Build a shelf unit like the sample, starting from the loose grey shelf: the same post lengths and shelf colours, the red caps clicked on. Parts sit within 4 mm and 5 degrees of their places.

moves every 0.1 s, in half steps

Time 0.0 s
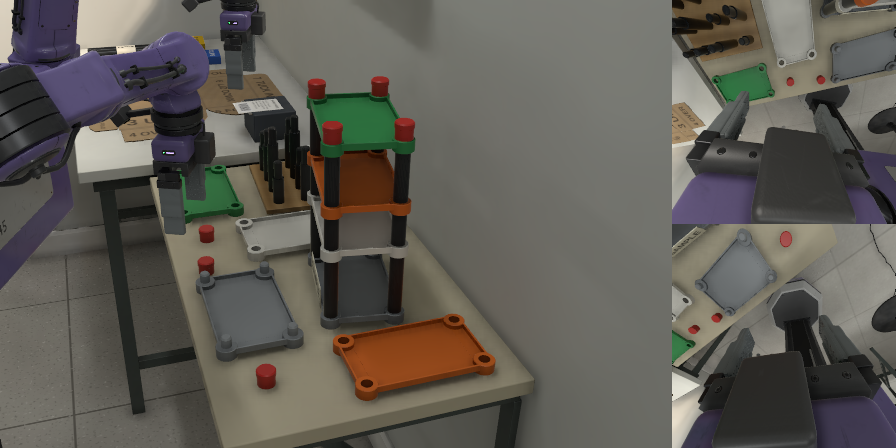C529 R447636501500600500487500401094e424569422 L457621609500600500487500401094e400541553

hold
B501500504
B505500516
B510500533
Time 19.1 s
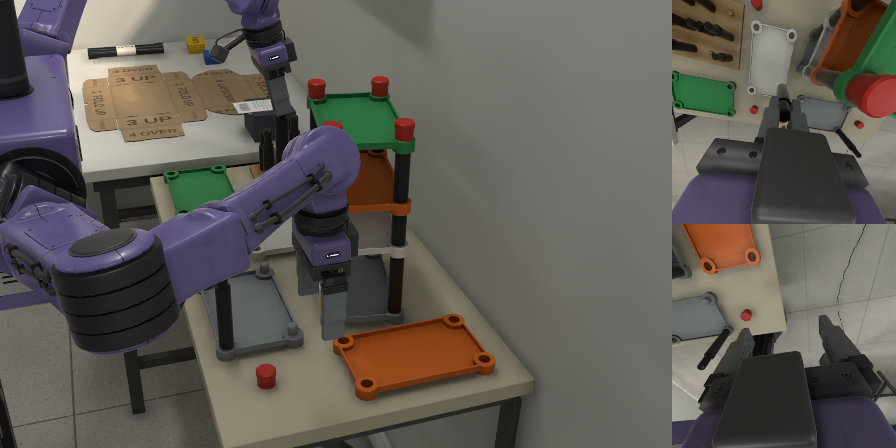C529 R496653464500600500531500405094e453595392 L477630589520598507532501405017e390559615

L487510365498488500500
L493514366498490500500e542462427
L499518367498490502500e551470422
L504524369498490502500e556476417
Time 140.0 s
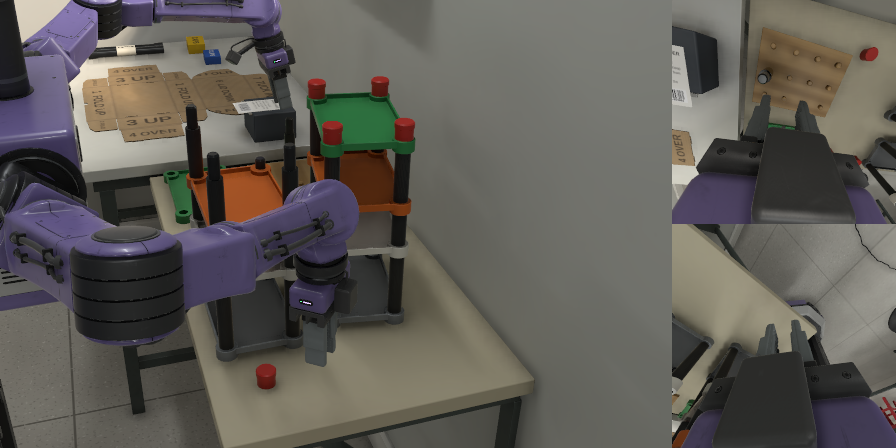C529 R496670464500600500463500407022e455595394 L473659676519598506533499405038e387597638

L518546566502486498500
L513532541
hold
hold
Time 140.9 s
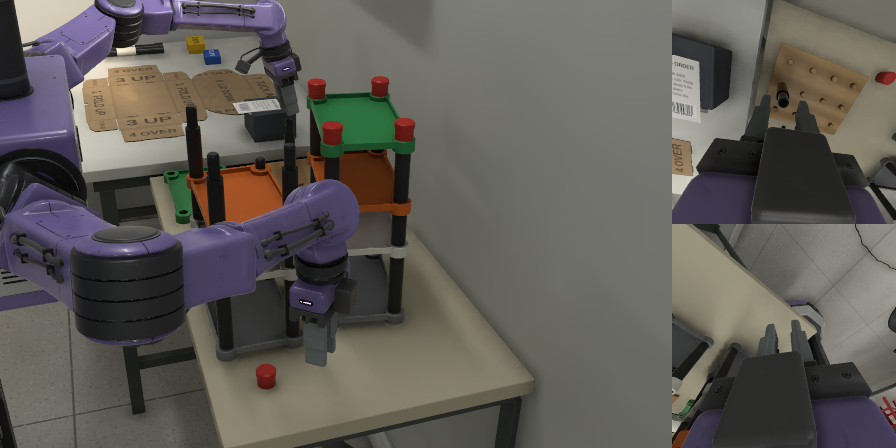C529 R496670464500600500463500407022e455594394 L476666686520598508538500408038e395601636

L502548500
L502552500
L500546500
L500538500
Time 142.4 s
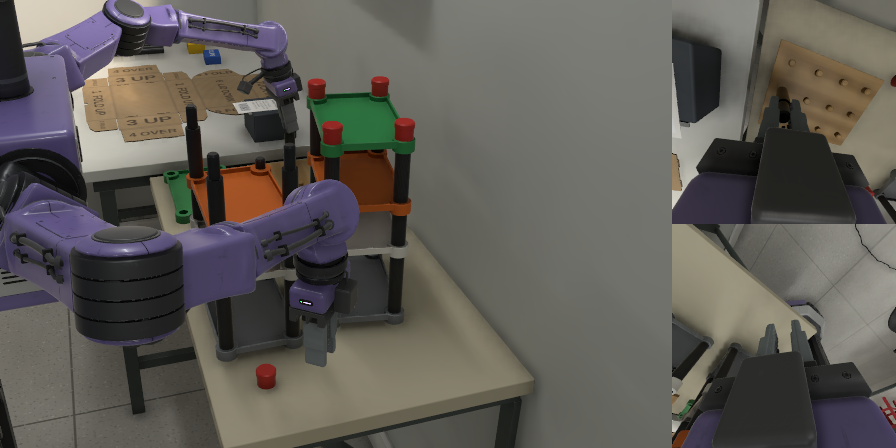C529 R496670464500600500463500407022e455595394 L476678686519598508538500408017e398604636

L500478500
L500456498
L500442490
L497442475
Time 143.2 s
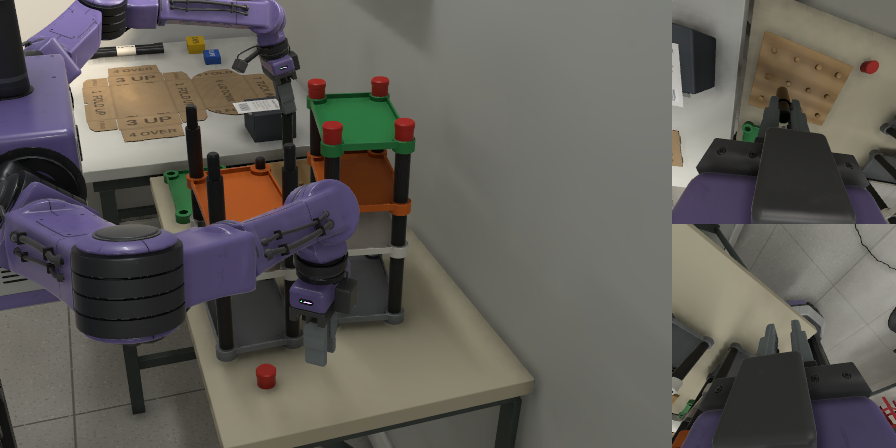C529 R496670464500600500463500407022e455594394 L475660672520598508539500408017e388597637

L494430381
L492432378
L492434378
L492436378e480480496
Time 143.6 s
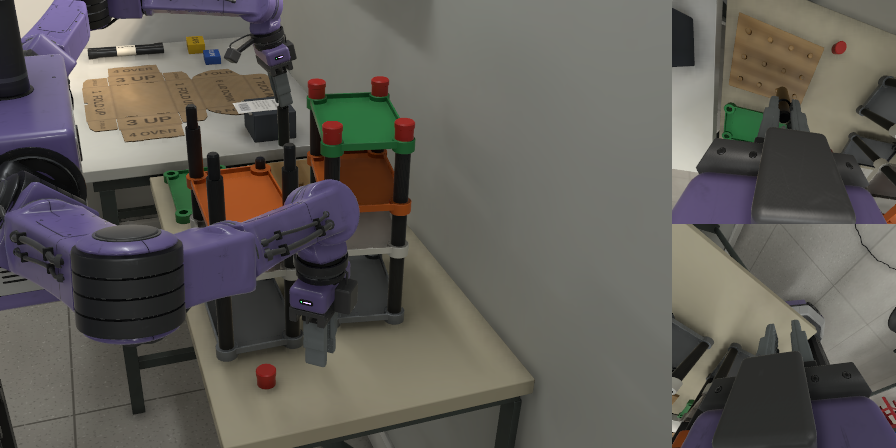C529 R496670464500600500463500407022e455594394 L474648651520598508538500408017e380593637

L493438377e489478494
L493440377e498474491
L493440375e504466489
L491440374e509460485
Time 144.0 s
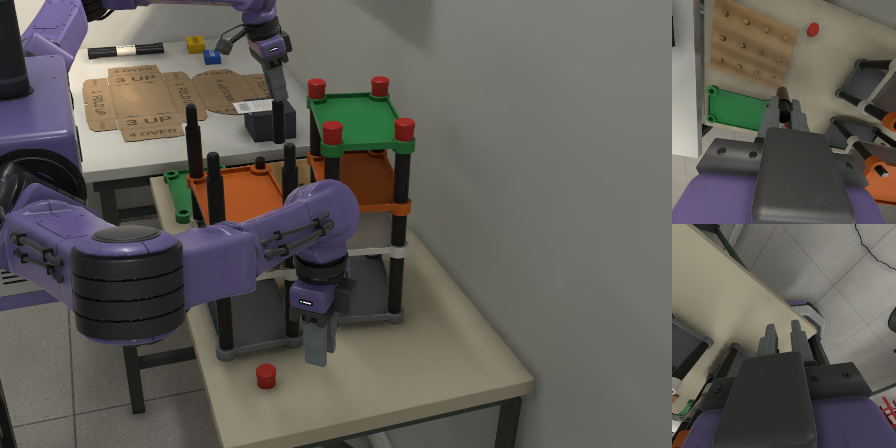C529 R496670464500600500463500407022e455594394 L473638630520598508539500408017e379589636

L491440374e514454482
L491442374e519448477
L493442375e524444472
L493442375e527440466
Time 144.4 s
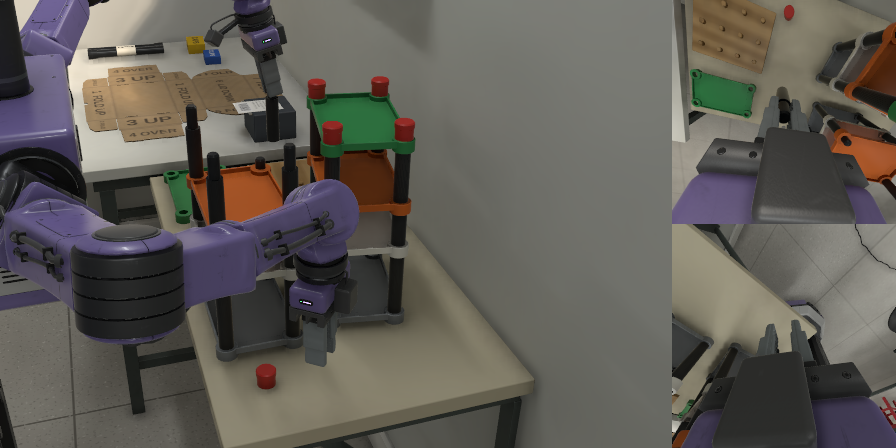C529 R496670464500600500463500407022e455594394 L472629611520598508539500408017e381580633

L494444373e530438461
L492446372e531436455
L492448370e532436449
L492450372e533438443
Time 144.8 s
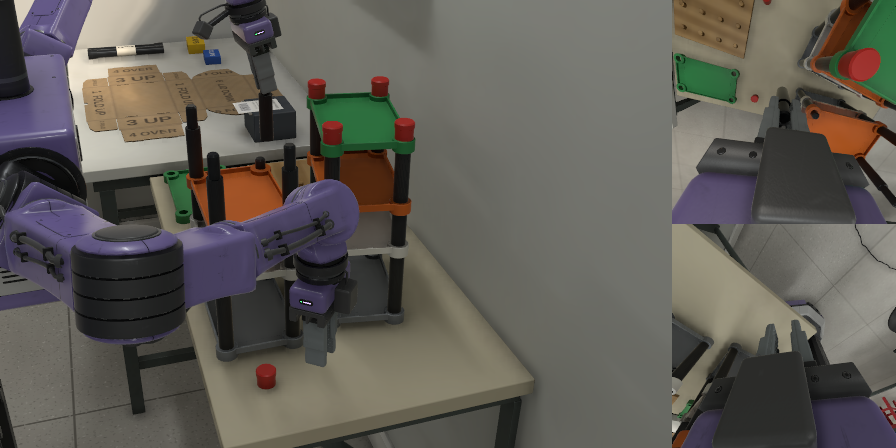C529 R496670464500600500463500407022e455594394 L471618587520598509539500408017e386569625

L493454375e532440441
L494462383e532448441
L495476406
L497492432
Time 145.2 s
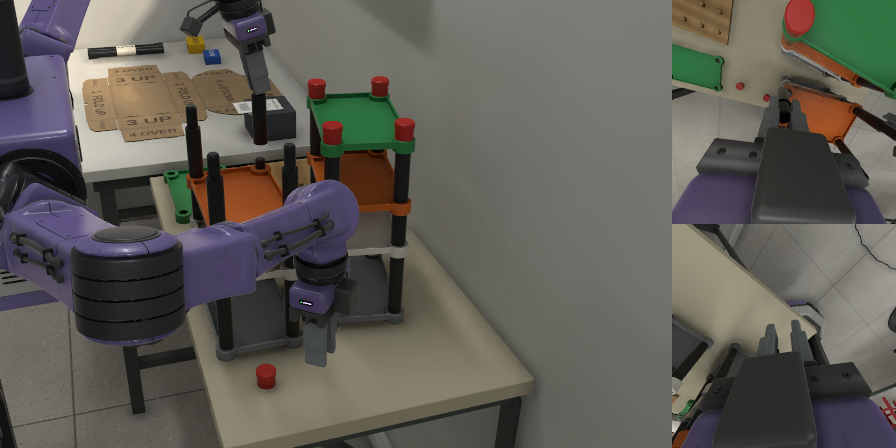C529 R496670464500600500463500407022e455594394 L469612568520598509539500408017e392560615

L499500463
hold
hold
hold
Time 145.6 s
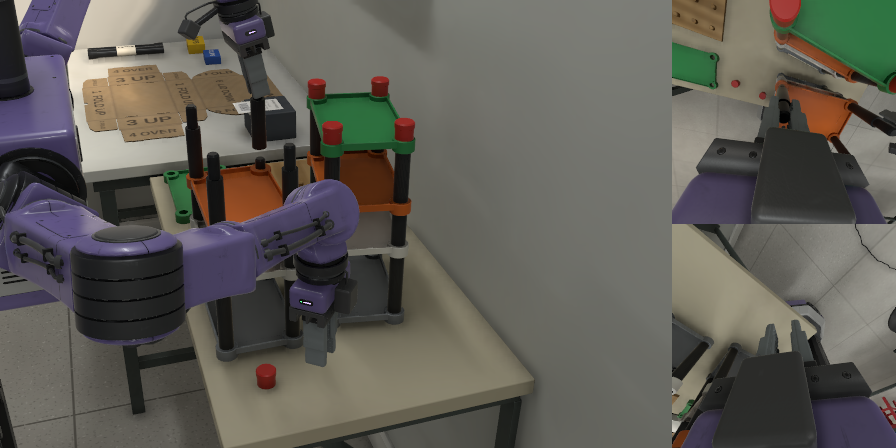C529 R496670464500600500463500407022e455594394 L469612565520598508538500408017e393558613

hold
L500516500
L500530500
L500542500
L500542500
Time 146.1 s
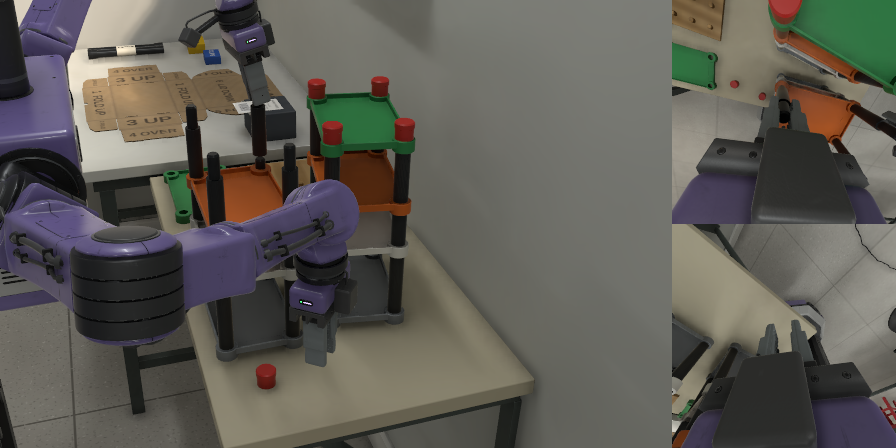C529 R496670464500600500463500407022e455594394 L470616565520598508538500408017e394559613

L500540500
L500530500e510512510
L498520500
hold
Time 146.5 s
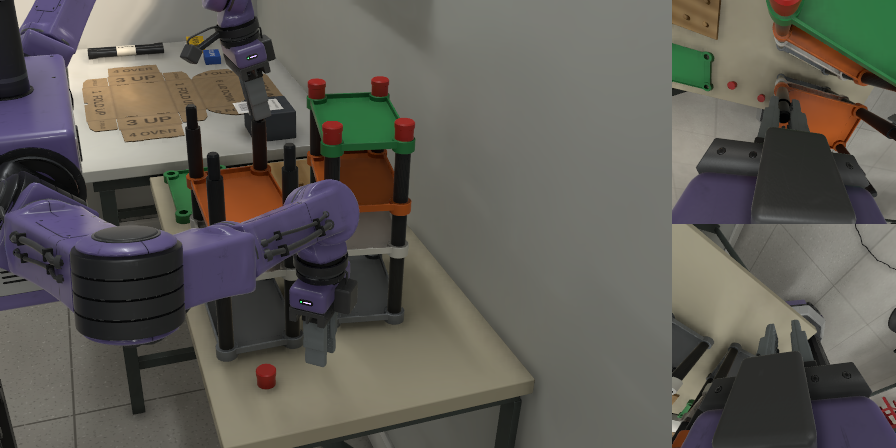C529 R496670464500600500463500407022e455594394 L470622565520598508539500408017e395560615

hold
hold
hold
hold
L500504500498500502521
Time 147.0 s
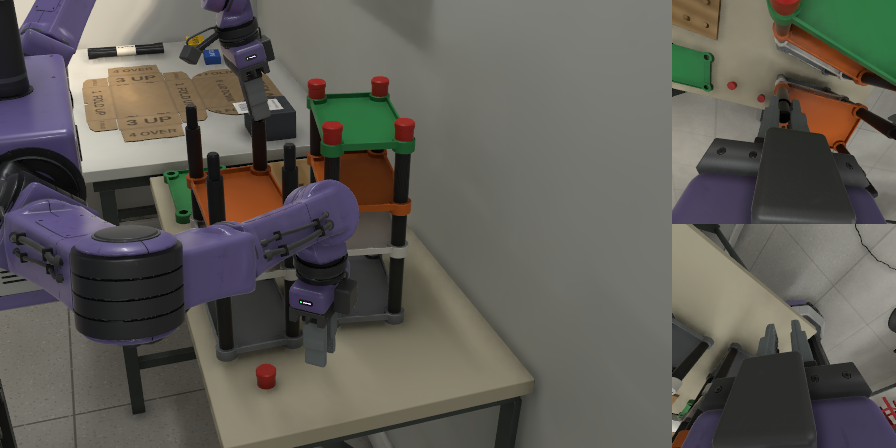C529 R496670464500600500463500407022e455594394 L469622565520598508538500408017e395560615

hold
hold
L500484500500500500500
L500460500
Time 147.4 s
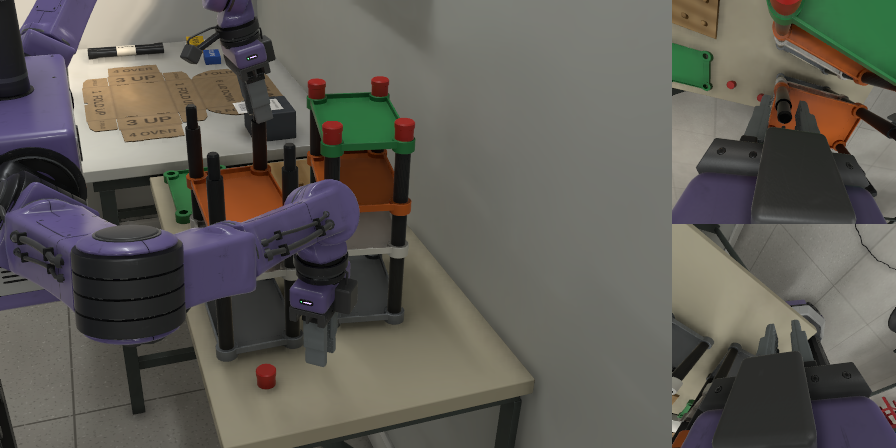C529 R496670464500600500463500407022e455594394 L469621565519598507538499408038e395561615

L499436504502502500500
L497426507500504500500
L494436519500510502500e481498505
L489456535502516502500e480512521
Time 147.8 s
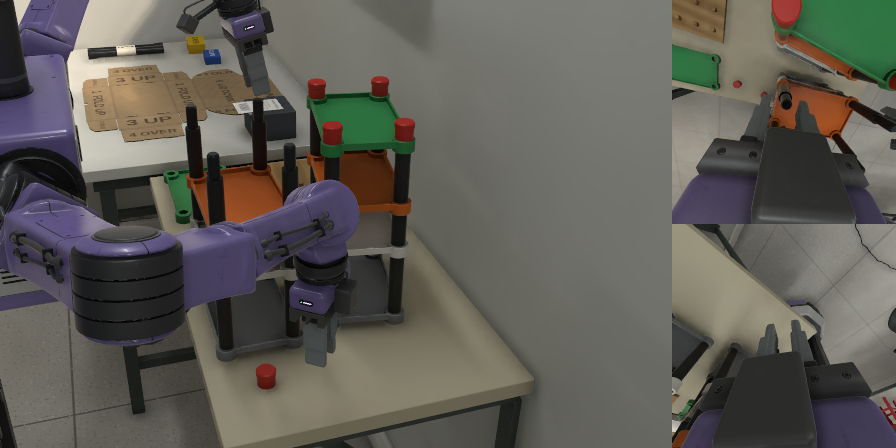C529 R496670464500600500463500407022e455594394 L469610566519598507535500406038e392558614

L485486556501526504500
L480512574503536505500
L475536587503542505500
L472554592503546505497
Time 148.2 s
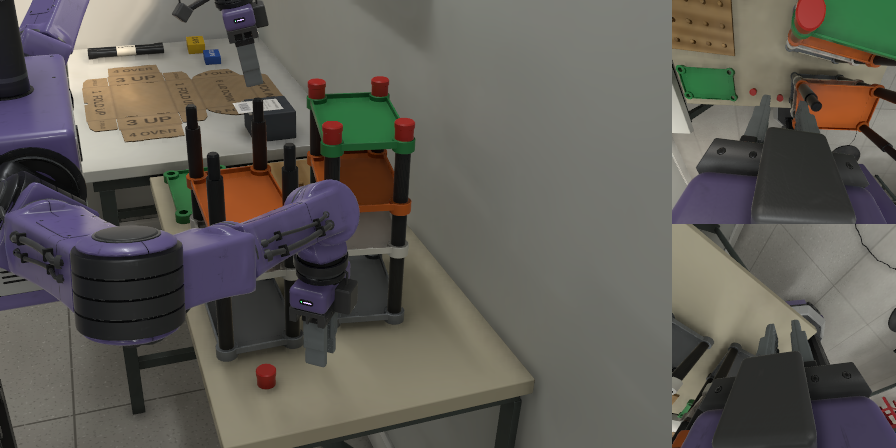C529 R496670464500600500463500407022e455594394 L465612579518598504514501401038e387565622

L472566594503546507500e461586566
L472572594505546507500e460590560
L472578594505546507500
L472582594505548507497
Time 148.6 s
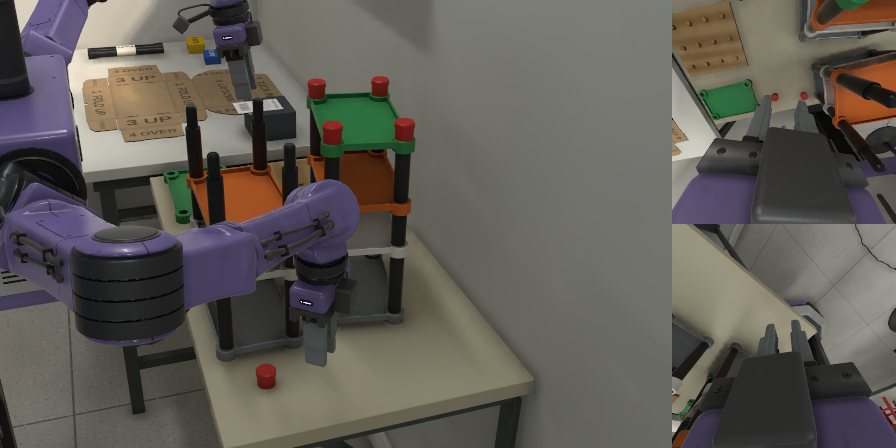C529 R496670464500600500463500407022e455594394 L461625596515599501486503401032e380580633

L470586596505548507500
L470588594505546507500
L472592596505546507500
L472594596503546507496
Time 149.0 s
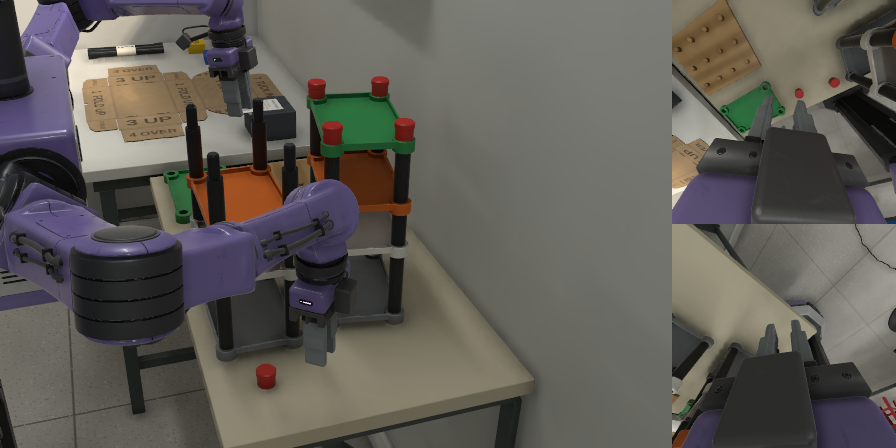C529 R496670464500600500463500407022e455594394 L456640612511599499459504409028e371595638

L472596596503546507500
L472598594505546505500
L472598594505548505500
L472600594505548505496
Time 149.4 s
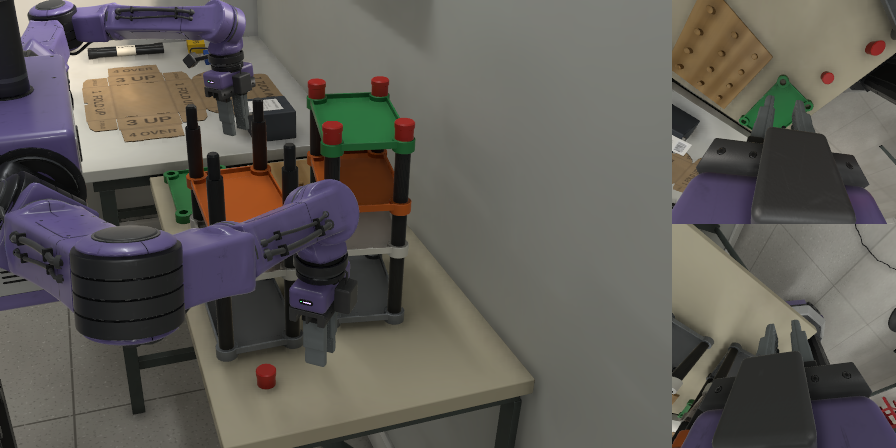C529 R496670464500600500463500407022e455594394 L451657629508600498435504424024e364606639

L472600594505546505500
L472602592505546505500
L472602592503544505500
L474602593503544505500
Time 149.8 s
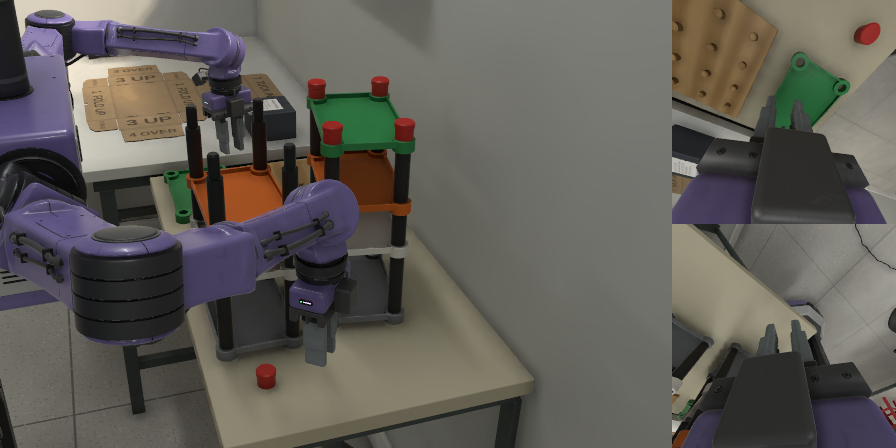C529 R496670464500600500463500407022e455594394 L446675645504600498417502445024e361610639

L475602589503542505500
L478600583505542505497
L483586570506534503497
L488566551504524503500
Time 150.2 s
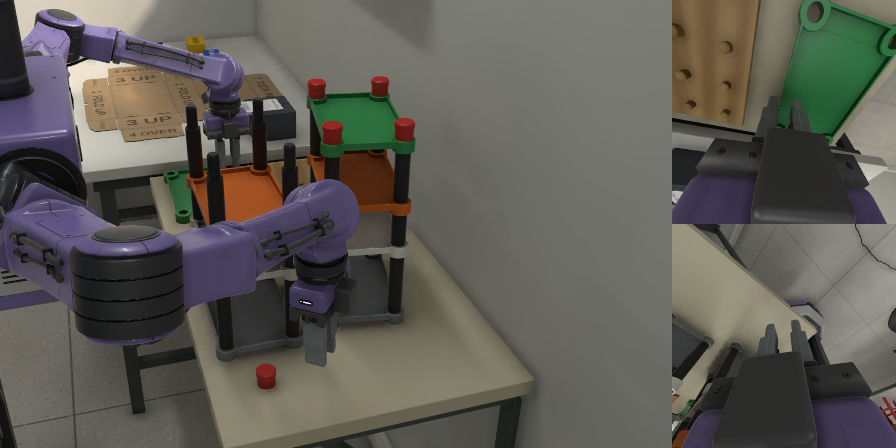C529 R496670464500600500463500407022e455594394 L442692659500600499406500466021e364610639

L494540531502514500500
L497520514
hold
hold
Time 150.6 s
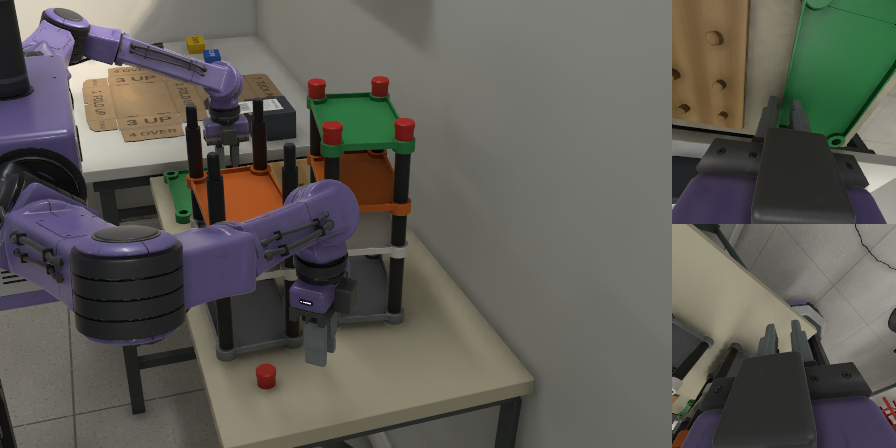C529 R496670464500600500463500407022e455594394 L441696661500600500405500470021e366610640

hold
hold
hold
L502498500
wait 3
L500514500
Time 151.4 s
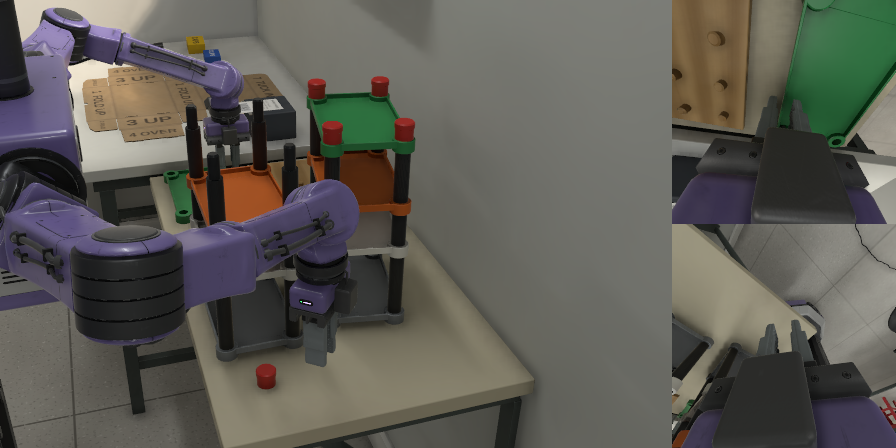C529 R496670464500600500463500407022e455594394 L441696661500600500405500470021e366610640

L498528500500502500500
L498534500
L500530502
L500520500
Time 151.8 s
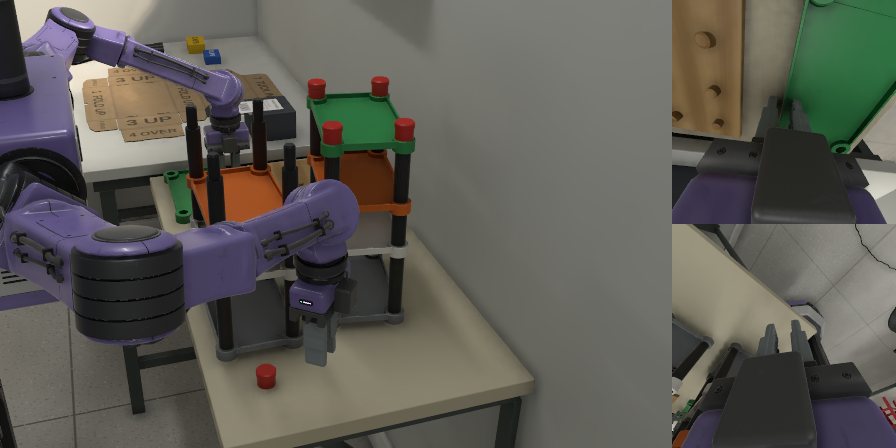C529 R496670464500600500463500407022e455594394 L441701662500600500404500471021e368610640

hold
hold
L500500500500500500479
hold
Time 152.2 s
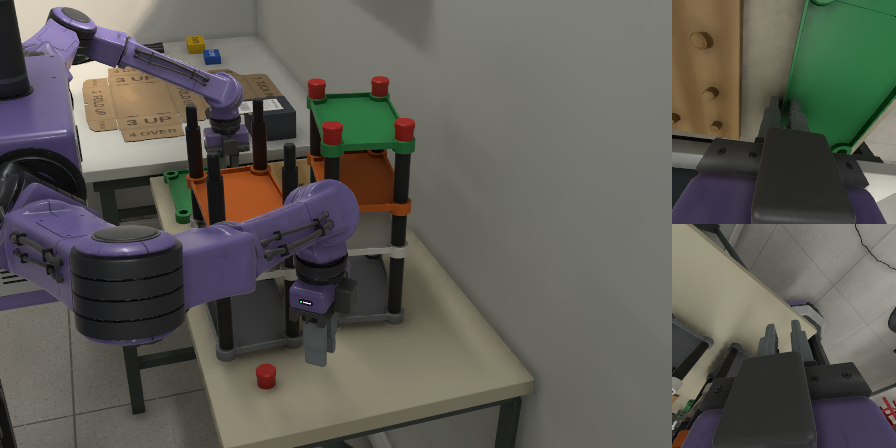C529 R496670464500600500463500407022e455594394 L441702661500600500404500471003e369610640

hold
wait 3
L500476500
L500450498
L501416496
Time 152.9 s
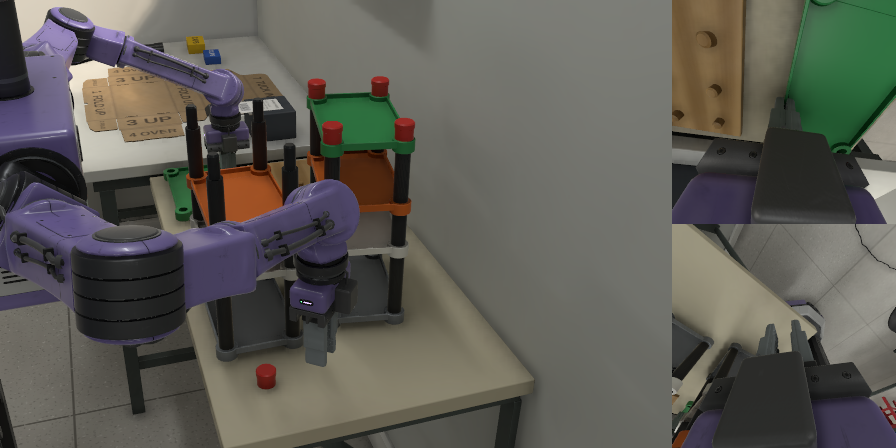C529 R496670464500600500463500407022e455594394 L441699661500600500404500471003e367610640

L501392492
L502376488
L505370483
L506368479
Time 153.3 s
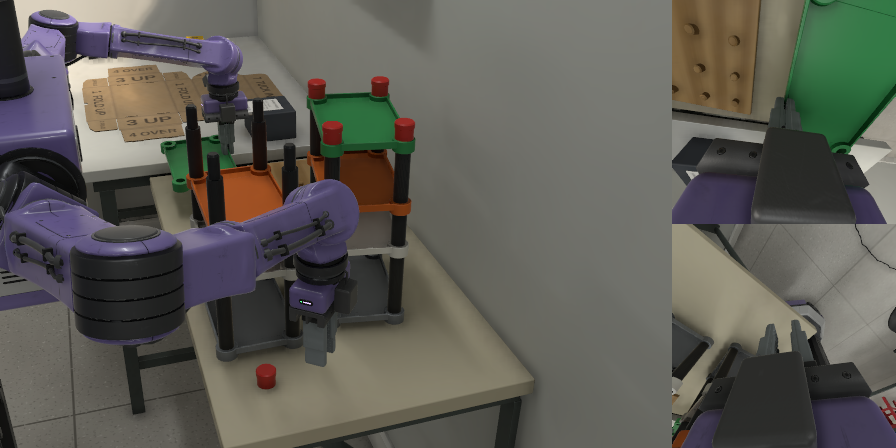C529 R496670464500600500463500407022e455594394 L442679660501600500404501470003e361610639

L509368473
L511370465
L514372458
L516374450
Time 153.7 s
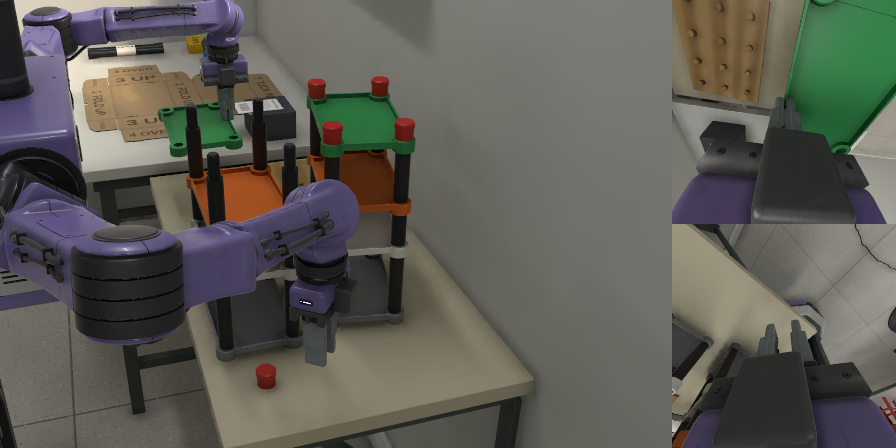C529 R496670464500600500463500407022e455594394 L443657654501600500404501470003e361608639

L517378444
L520382437500500502500e530462502
L522388429e535454498
L525394419
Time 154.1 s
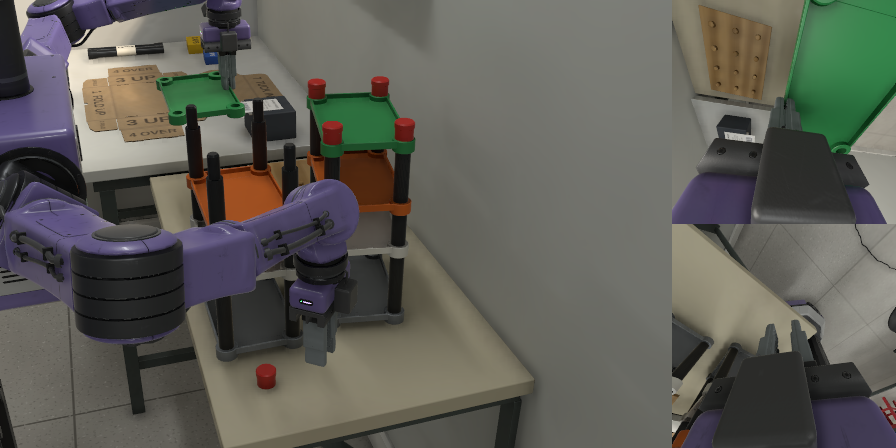C529 R496670464500600500463500407022e455594394 L446636644500600500405500470003e365602639

L529400412
L530406404
L531416398
L532424394
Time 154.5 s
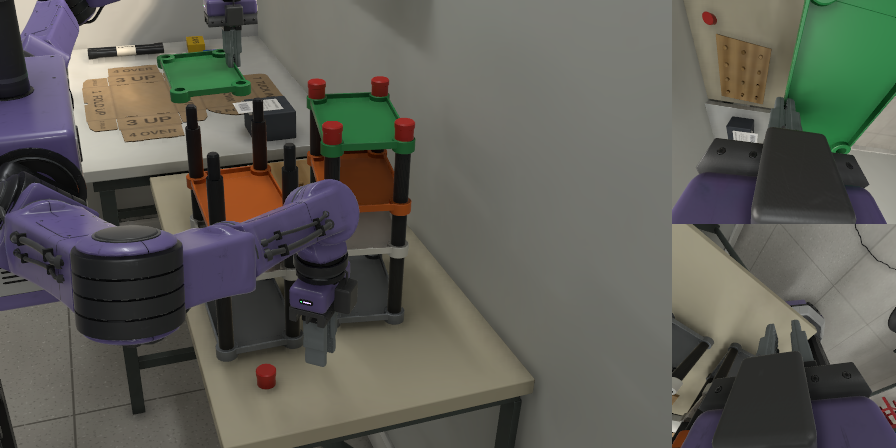C529 R496670464500600500463500407022e455594394 L452620628500600500405500470003e372590637

L533434388
L536442385498500502500e553434469
L537450381e557438466
L539458377
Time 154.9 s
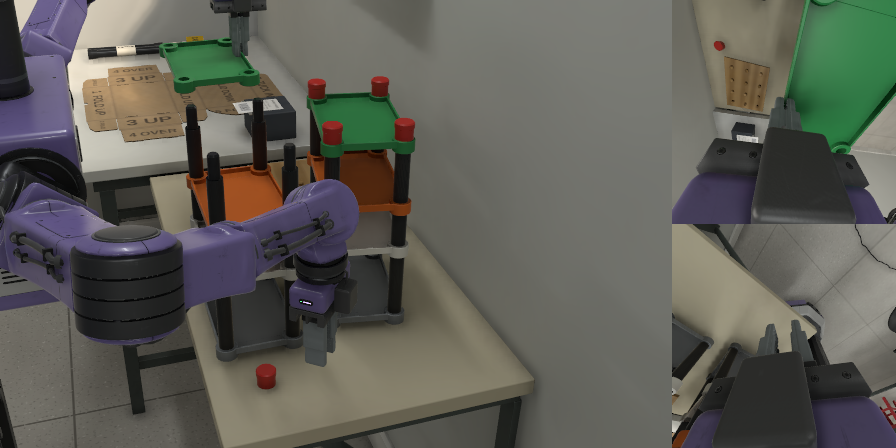C529 R496670464500600500463500407022e455594394 L457610612499600500405500470003e381578632

L540466375
L540472373
L538478373e563450445
L541486371e568458442
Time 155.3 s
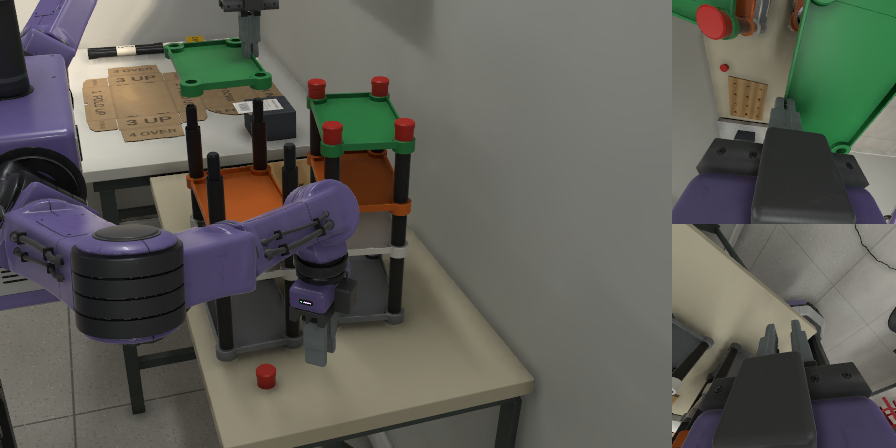C529 R496670464500600500463500407022e455594394 L465604588499600500405499470003e391568623

L541494371e569464438
L541500371e569468434
L541506371e570474432
L539514377498500500500
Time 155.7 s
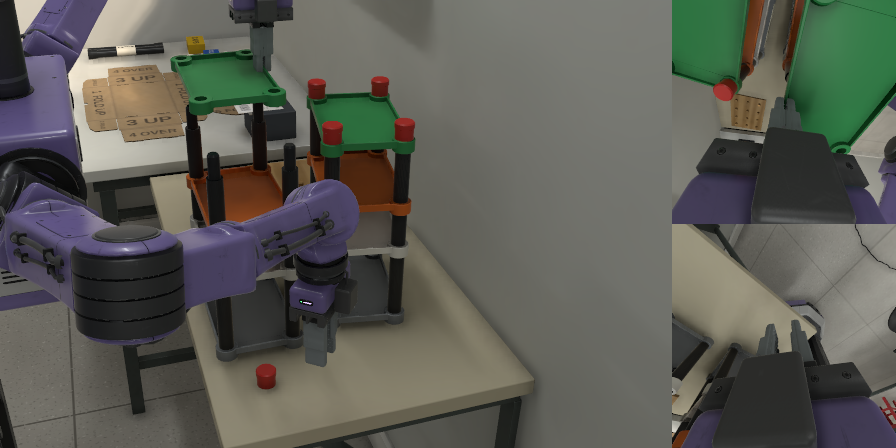C529 R496670464500600500463500407022e455594394 L471603566499600500405499470003e403562612

L536520387
L527522411
L520520439
L510514467
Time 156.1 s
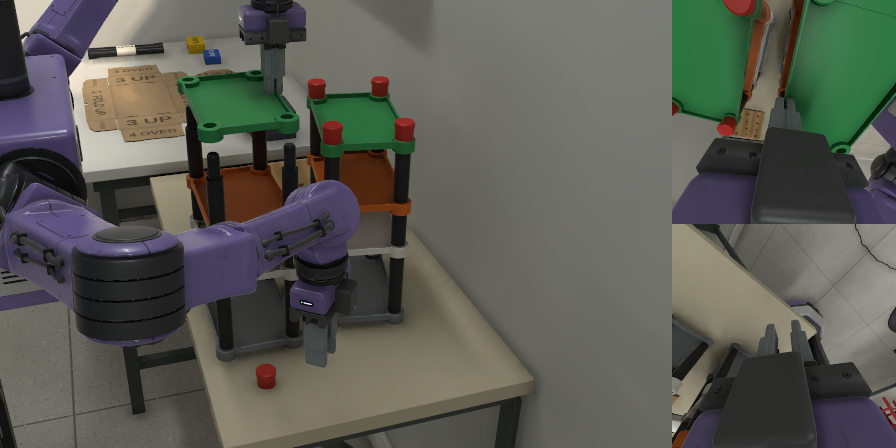C529 R496670464500600500463500407022e455594394 L476606550499600500405499470003e412559602

hold
hold
L500500500
L500500500500500502500
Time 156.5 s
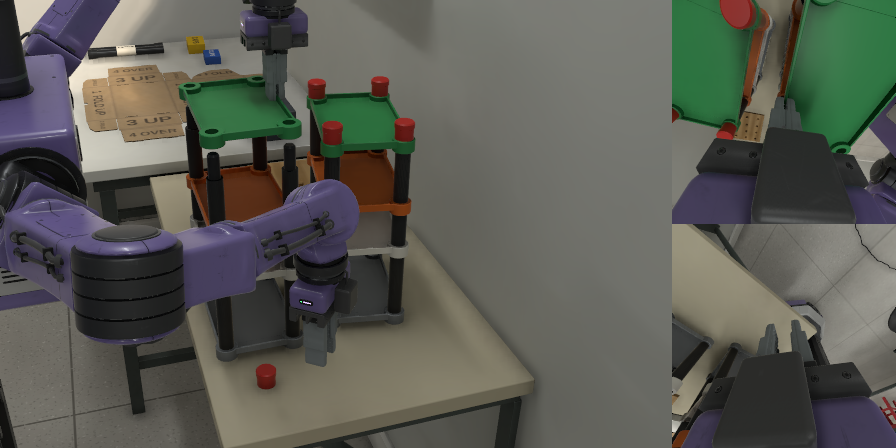C529 R496670464500600500463500407022e455594394 L477608547499600500405499470003e413560601

hold
hold
L498520500
L496542499498498500500e507518516
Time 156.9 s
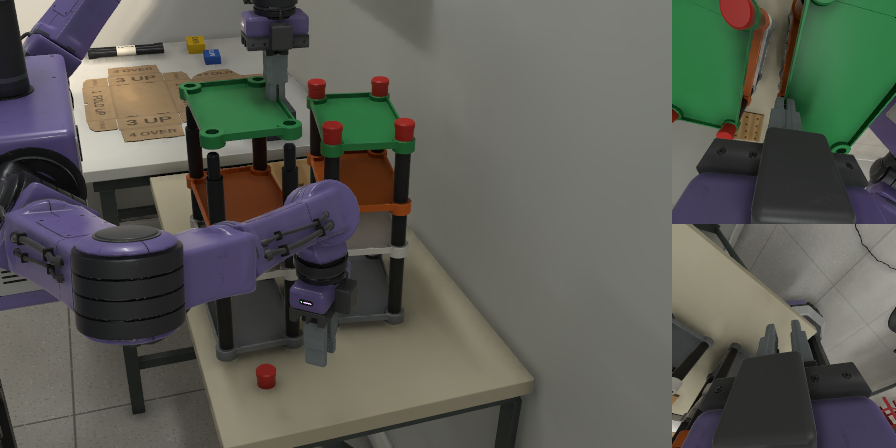C529 R496670464500600500463500407022e455594394 L477609547498600500405498470003e413560601

L498556500e510522520
L498556500e511522518
L500548500e510516512
L498540500e509514508
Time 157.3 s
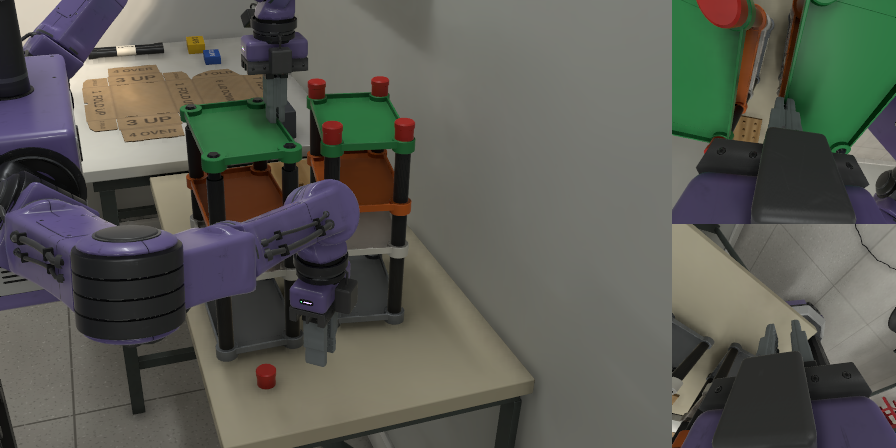C529 R496670464500600500463500407022e455594394 L477618547499600499405499469003e415563604

L498524500e505510505
hold
hold
hold
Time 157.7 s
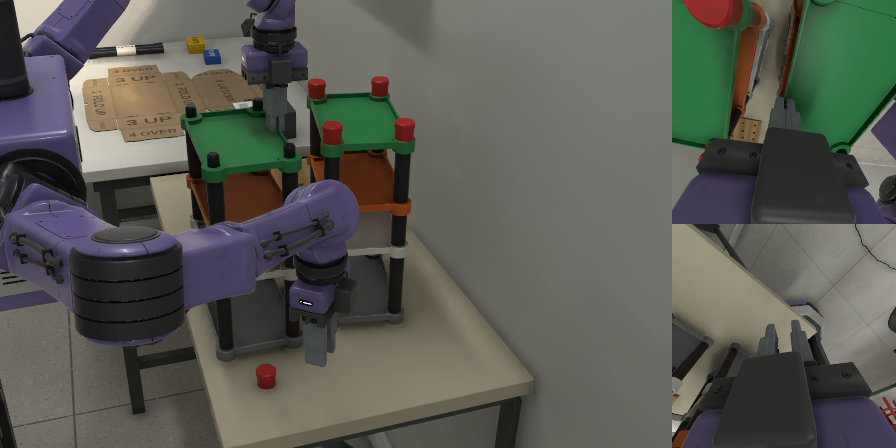C529 R496670464500600500463500407022e455595394 L477621547499600499405499469003e415564604

L500504500500500500519
hold
hold
hold
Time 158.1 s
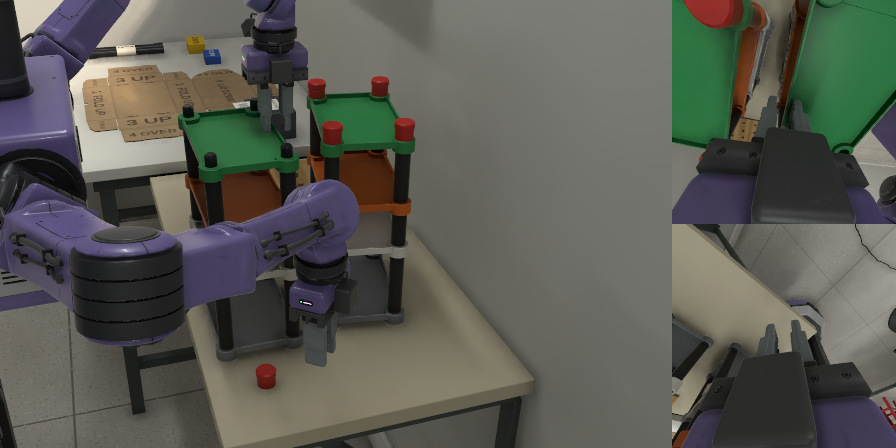C529 R496670464500600500463500407022e455595394 L477621547499600499405499469021e416564604

R492506509502498502500 L498492500
R479516523501494506500 L498472500
R463530544502488511509 L497454506500498500500
R447544563505482515500 L493448513500496500500
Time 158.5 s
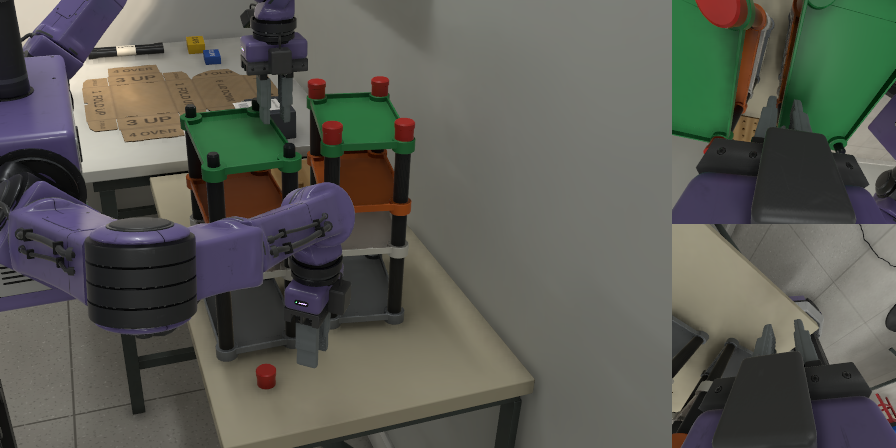C529 R492673469496600501467499406031e458593396 L477616547499600499405499469022e414563603

R437556578506478520513 L486454532500488500500
R431564585506478522500 L476462552500478500500
R431568585506478522510 L466472575500468500500e443492544
R434568579506480520500 L456484591500460500500e432500556
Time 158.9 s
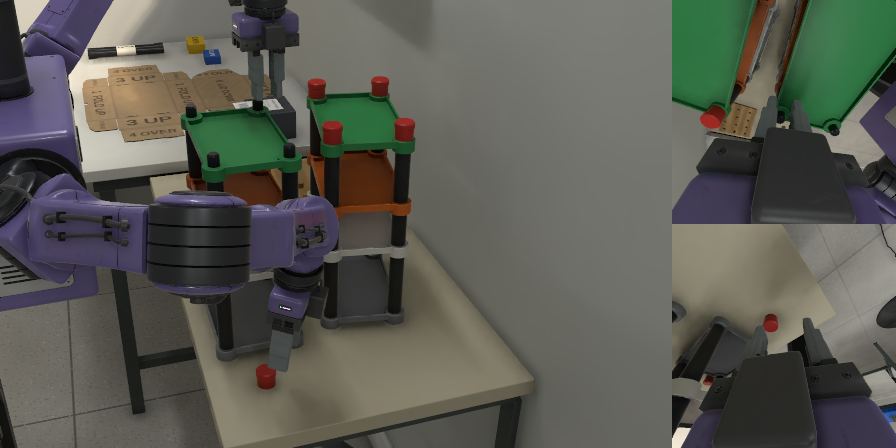C529 R481684482483599502480498402052e469592408 L472610557499600499410499456022e407560607

R443560567507482518500 L450496601500458500500e425508561
R459550547506488513500 L448508602502456500500e422516559
R477536526 L448520602502456500500
L450530603502456500500
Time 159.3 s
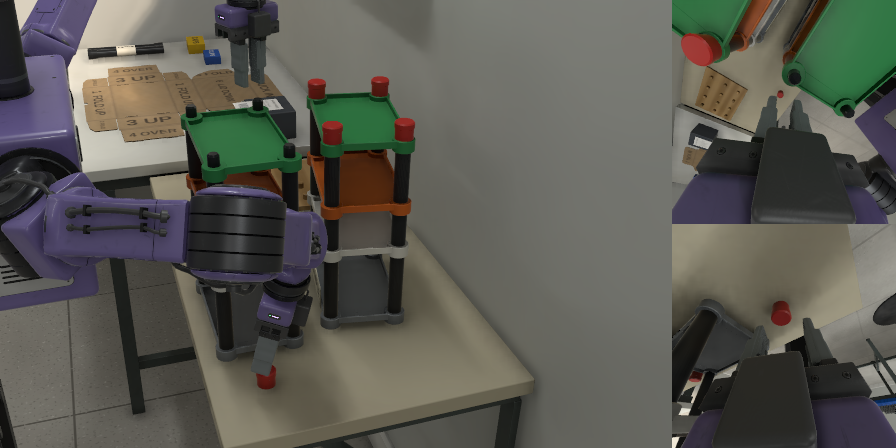C529 R474693490476597503487499401052e476596417 L464612575500600499425500434022e394563617

R497506504502498500500 L450542603502456500500
L450554604502456502500
L450568601502456502500e432562556
L454580593500460500500
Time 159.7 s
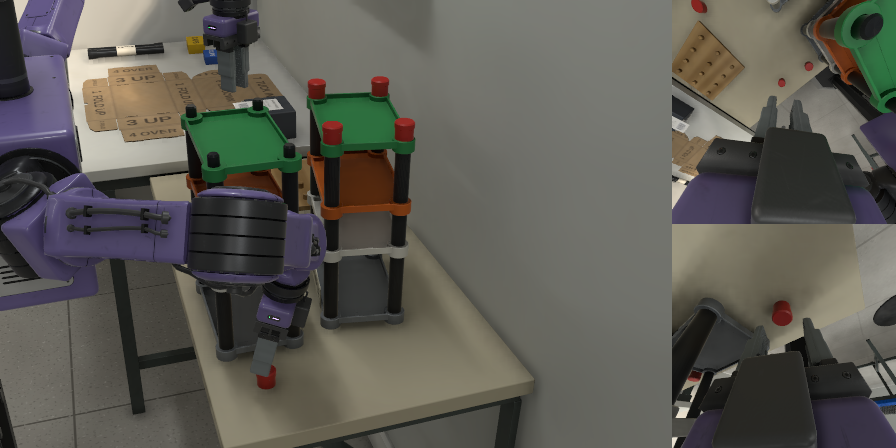C529 R474693490476597503487500401052e476596418 L456619590500600499442499419022e381570627

L460594582502464500500
L466604571502470500500
L473610556502476500500
L480612539502482500500
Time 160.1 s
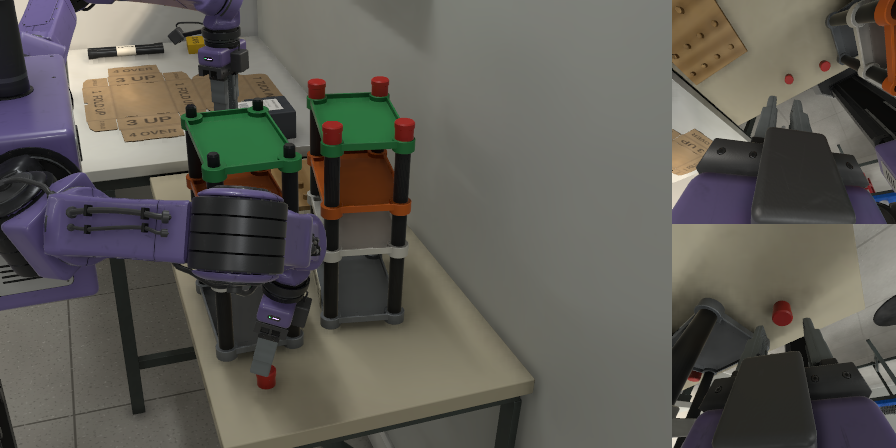C529 R474693490476597503487500401052e476596418 L449639604500600499460500408022e372584635

L487600524
L494578511
L497550504500498500500
hold
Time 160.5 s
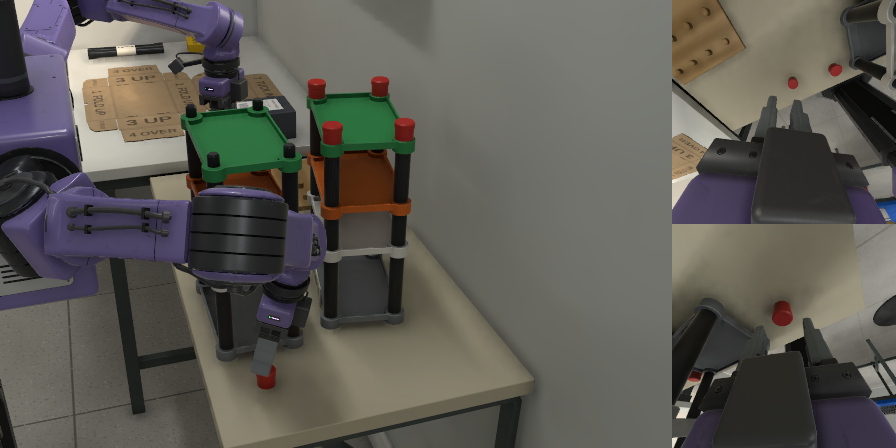C529 R474693490476597503487500401052e476596418 L448652606500600500463500407022e371591637

L500508500
R500500500
hold
hold
R500514502
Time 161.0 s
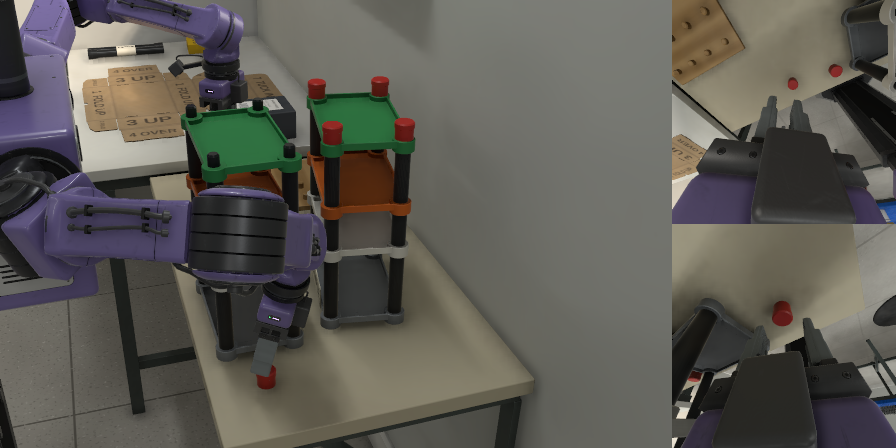C529 R474693490476597503487500401052e476596418 L448652606500600500463500407022e370591637

R500526502
R500538502
R500540500
R500536500
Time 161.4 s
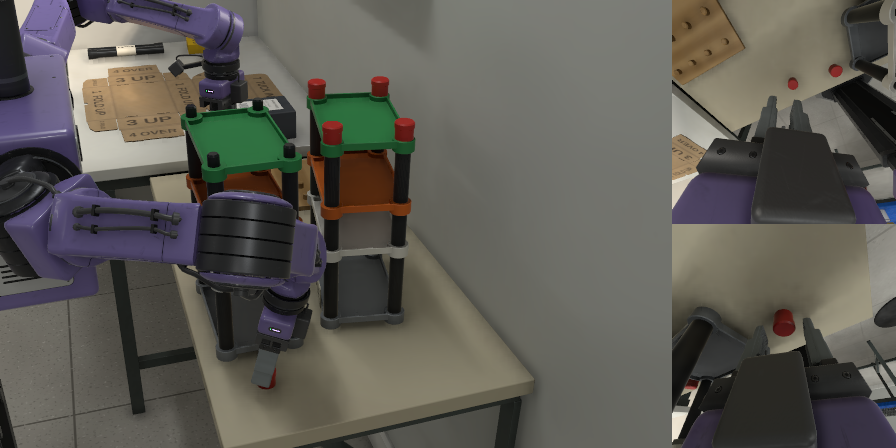C529 R474699491476597503487500401052e478598420 L448652606500600500463500407022e370591637

R500530500
R500518500
hold
R500502500
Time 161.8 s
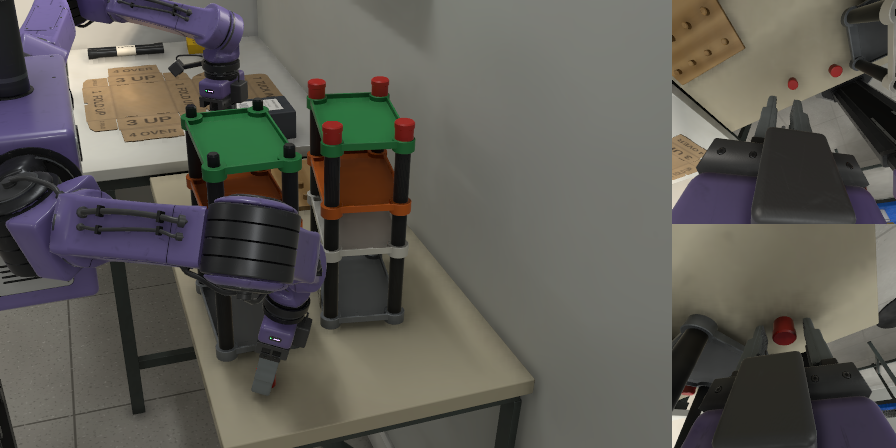C529 R474702491476597503488500401052e479600421 L448652606500600500463500407022e370591637

R500500500500500500460
R500500500500500500460
R500500500500500500460
R500500500500500500490
R500500500500500500490
R500500500500500500490
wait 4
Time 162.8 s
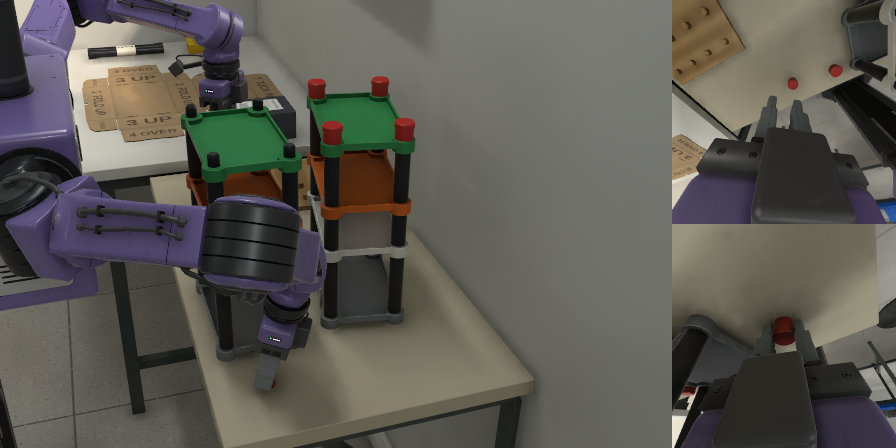C529 R474702491476597503487500401030e479600421 L448652606500600500463500407022e370591637

R500476500
R500448500
R500412500
R500388500
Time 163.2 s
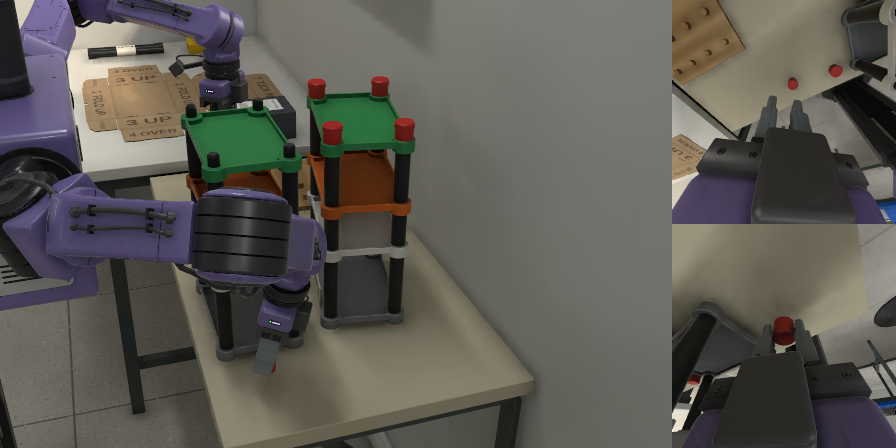C529 R474692491476597503487500401030e477597419 L448652606500600500463500407022e370591637

R500374500
R498368500
R498364500
R498362500
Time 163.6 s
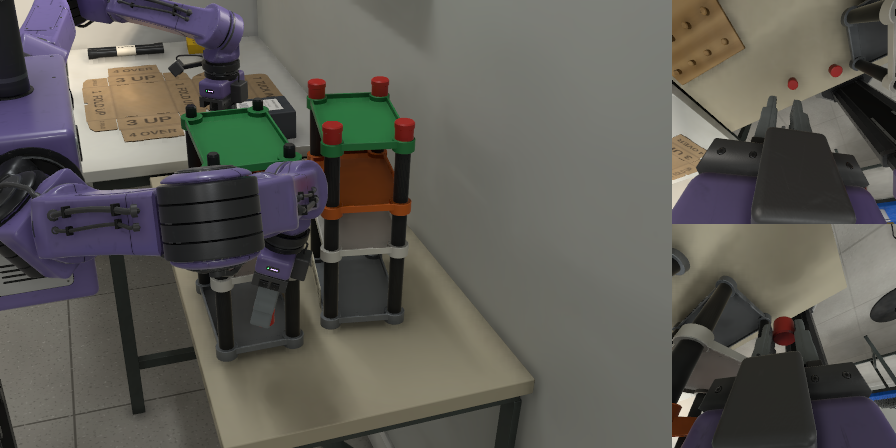C529 R474673491477597504487501401030e471588413 L448652606500600500463500407022e370591637

R498362502
R495364503
R493364505500496502500
R490364508500494502500
